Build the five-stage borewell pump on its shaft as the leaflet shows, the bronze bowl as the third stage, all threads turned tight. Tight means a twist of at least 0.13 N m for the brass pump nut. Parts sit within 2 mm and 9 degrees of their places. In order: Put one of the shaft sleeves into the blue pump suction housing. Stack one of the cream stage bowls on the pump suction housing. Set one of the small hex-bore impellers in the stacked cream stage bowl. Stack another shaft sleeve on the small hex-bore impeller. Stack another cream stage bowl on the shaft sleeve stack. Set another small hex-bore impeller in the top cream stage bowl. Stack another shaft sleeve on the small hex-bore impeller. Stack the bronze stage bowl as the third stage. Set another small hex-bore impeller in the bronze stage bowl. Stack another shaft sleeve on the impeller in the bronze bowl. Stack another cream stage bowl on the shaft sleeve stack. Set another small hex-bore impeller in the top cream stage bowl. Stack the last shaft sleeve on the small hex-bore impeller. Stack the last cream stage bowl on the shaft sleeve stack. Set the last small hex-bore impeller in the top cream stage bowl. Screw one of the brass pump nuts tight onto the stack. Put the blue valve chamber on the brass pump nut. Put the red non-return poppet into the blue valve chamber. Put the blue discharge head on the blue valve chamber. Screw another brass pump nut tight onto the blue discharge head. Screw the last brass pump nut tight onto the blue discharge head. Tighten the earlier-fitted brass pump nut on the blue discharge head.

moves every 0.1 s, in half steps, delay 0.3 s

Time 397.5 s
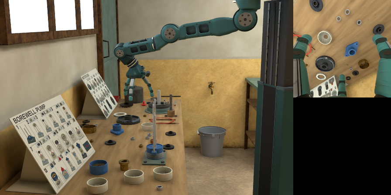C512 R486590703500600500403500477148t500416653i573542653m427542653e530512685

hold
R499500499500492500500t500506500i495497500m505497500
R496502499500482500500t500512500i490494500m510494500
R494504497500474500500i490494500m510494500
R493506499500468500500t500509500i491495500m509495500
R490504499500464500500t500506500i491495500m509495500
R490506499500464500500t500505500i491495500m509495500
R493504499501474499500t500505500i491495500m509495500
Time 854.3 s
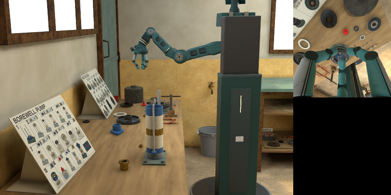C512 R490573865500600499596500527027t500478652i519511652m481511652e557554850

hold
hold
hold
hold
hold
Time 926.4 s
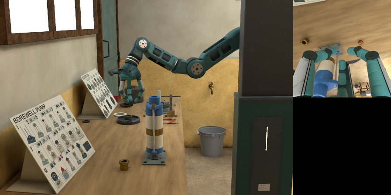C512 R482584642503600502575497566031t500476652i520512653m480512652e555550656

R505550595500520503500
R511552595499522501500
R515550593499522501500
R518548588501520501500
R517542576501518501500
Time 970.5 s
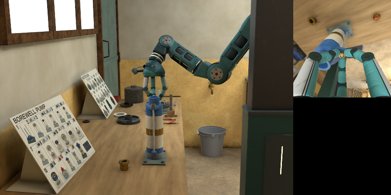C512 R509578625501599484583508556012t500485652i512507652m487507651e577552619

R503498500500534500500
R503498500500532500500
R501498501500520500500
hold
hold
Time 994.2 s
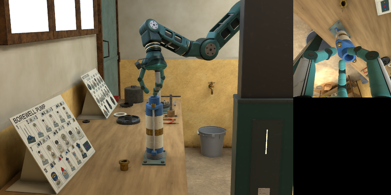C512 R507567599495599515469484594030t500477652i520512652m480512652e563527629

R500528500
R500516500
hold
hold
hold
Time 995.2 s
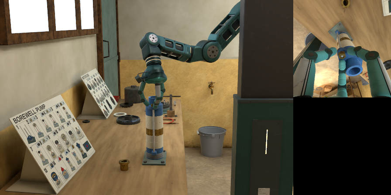C512 R507578599495599515469484594030t500477652i520512652m480512652e565529629

Rt500504500i496498500m504498500
Rt500504500i496498500m504498500
Rt500504500i495497500m499500500
R500500500t500504501i500500499
Rt500502500i500500499
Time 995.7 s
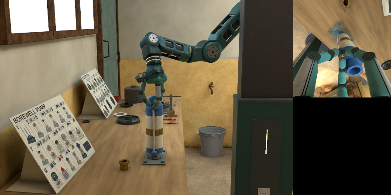C512 R507578599495599515469484594018t500483652i515509653m484509653e565530629

Rt500507496i488493493m513492494
Rt500514491i478488487m522487488
Rt500519488i473485482m527485483
R500500500500508500500t500515491i477487485m522487486
R500498500500522500500t500516491i476486484m524487485
R500498500500532500500t500518490i474485482m526485482
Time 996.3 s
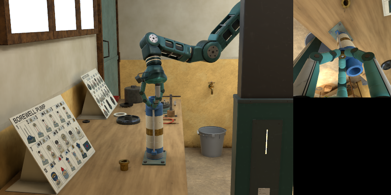C512 R507578599495599515469484594013t500487652i513507652m485508652e565530629

R500498500500536500500t500513493i479488487m521488487
R500498500501536501500i480489488
R500500500501536501500t500514492i479488487m522488486
R500500500500536500500t500517491i476486484m524486484
R500500500499538501500t500519489i474485481m527485481
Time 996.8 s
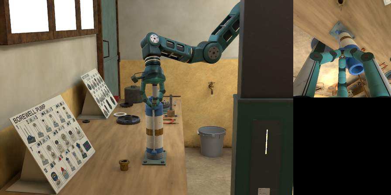C512 R506578599499599516490484598011t500488651i512507652m486508652e566531630

R500500500499538501500t500519488i473484480m528484480
R500500500500536500500
R500500500500536500500
R500498500501538501500
R501498499501530501500
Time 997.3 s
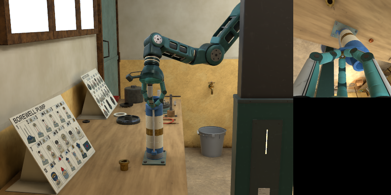C512 R506578599504599515524485596011t500488651i512507652m486508652e569533630

hold
R501498499500504500500
hold
hold
Rt500510495i485491491m515492491
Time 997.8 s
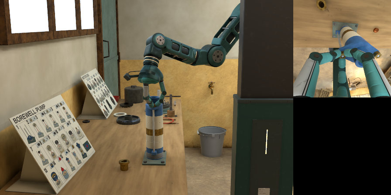C512 R506578599507599514548484586011t500488651i512507652m486508652e570534630

Rt500499500i499500500m501500500
Ri501500500m499500500
Rt500499500i501501500m499501500
Rt500498499i501501499m499501499
Ri501501499m498501499
Rt500493500i506503499m495503499
Rt500493502i506504500m495503501
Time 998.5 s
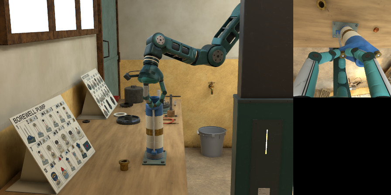C512 R506578599508599514548484586016t500486651i515508653m484509653e570534630

Rt500494502i505503500m497502501
Ri502501501
R501502501500484500500t500498500
R501502501500454500500
R503500500500434500500t500499500
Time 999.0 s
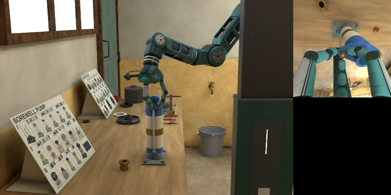C512 R506578599508599514549484586030t500478652i521512652m479512652e570534630

R501498499500428500500
R500498500500426500500
R501500501499426499500
R500500500499444499500
R500500500500474500500
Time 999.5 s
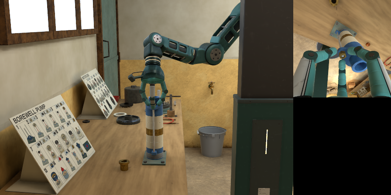C512 R507578599500599516501484599031t500477652i521512653m480512653e568532630

hold
hold
hold
hold
Rt500503500i496498500m504498500
Rt500505500i495497500
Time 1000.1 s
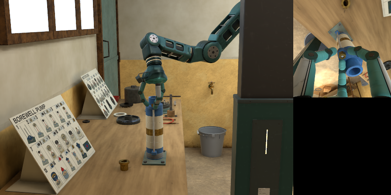C512 R507578599495599515469484594031t500477652i521512653m480512653e565530629

Ri495497500m505497500
Rt500505500i495497500m505497500
Rt500504500i495497500m505497500
Rt500504500i495497499m501500499
Rt500505500i499499499m500500499
Rt500506497i491495495m510494495
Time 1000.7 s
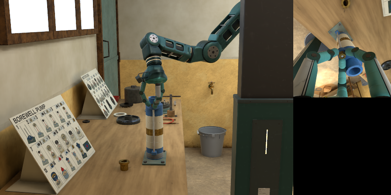C512 R507578599495599515469484594019t500483652i515509653m484509653e565530629

Rt500514492i480489487m522488487
Rt500518488i474485482m529484481
R500498500500504500500t500519489i474485482m528484481
R500498500500518500500t500520488i472485480m530483479
R500498500500532500500i473485480
R500498500500538500500i473485480
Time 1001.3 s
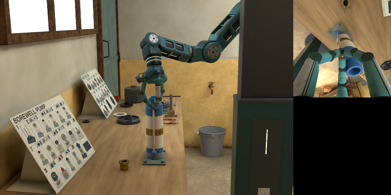C512 R507578599495599515469484594013t500486651i512507652m485509652e565530629

R503500500500538500500t500518489i474486480
R504500501500536500500
R504500504500536500500t500515491i473486480
R504500504500538500500t500514492i473486480
R506500503500538500500i472487480m531483478
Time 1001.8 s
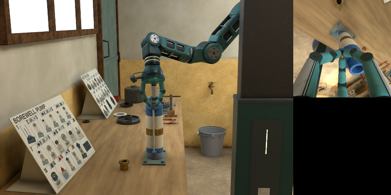C512 R506578598499599516494484599011t500490650i511506652m484509653e567531629

R506500503501538501500i472487480m531483477
R506500503501538501500i472487480m532482477
R504500501500538500500i472487480m532482476
R503500500500534500500i472488480m531483477
Ri472488480m531484477
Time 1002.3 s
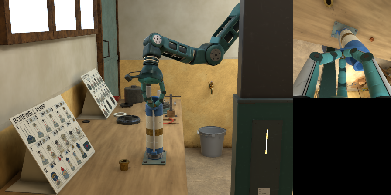C512 R506578599505599515528484595011t500490650i511506652m485509653e569533630

R501500499500506500500i471488479m530484477
Ri471488479m530484477
Rt499517490i471488479m530484477
Rt500511494i480492488m521489487
Rt500503499i495498498m505497498
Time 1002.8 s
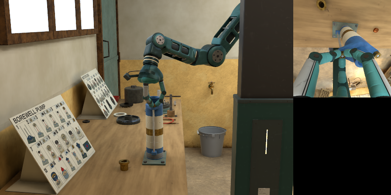C512 R506578599508599514548484586011t500488650i511507652m486508652e570534630

Rt500499500i501500500m499500500
Rt500499500m499501500
R503502500t500498499i501500499m499501499
Rt500497500i501501499m498501499
Rt500492500i506503499m495503499
Rt500492502i507504500
Rm497502500
Ri503501501
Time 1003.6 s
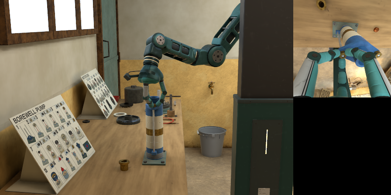C512 R506578599508599514548484586017t500485650i515508652m484509652e570534630

hold
hold
Rt500499500
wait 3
R500468503t500498501i501501500m498501501
R503434503
R517416508494500503500t500498500
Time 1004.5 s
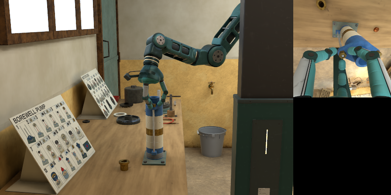C512 R507578599508599514549484586031t500477652i521512653m480512652e570534630

R537414517489500506500
R558426526487500507500
R572438532489500506500
R568450531490500504500
R552464524492500503500
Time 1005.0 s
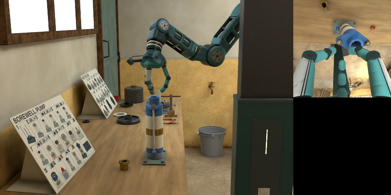C512 R510562601505599509549490587034t500475653i522513653m478513653e570535631

R530482513
R509494503
hold
hold
hold
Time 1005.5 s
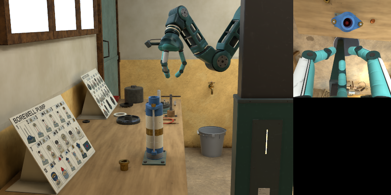C512 R525550607499600500549500587034t500474652i522513653m478513653e577540636

hold
hold
hold
hold
hold
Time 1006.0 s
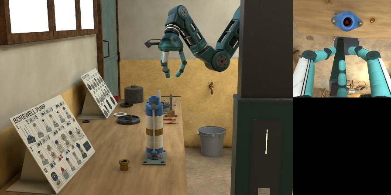C512 R525549607500600501549499587034t500474652i522513653m478513653e576540636

hold
hold
hold
hold
hold
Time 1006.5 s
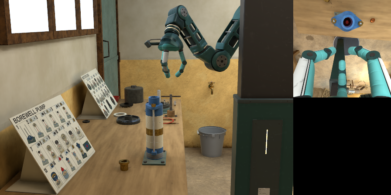C512 R525549607500600501549499587034t500474652i522513653m478513653e576540636

hold
hold
hold
hold
hold
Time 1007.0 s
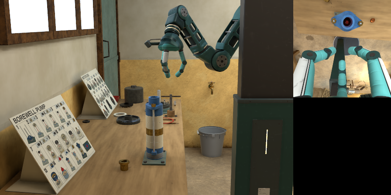C512 R525549607500600501549499587034t500474652i522513653m478513653e576540636

done
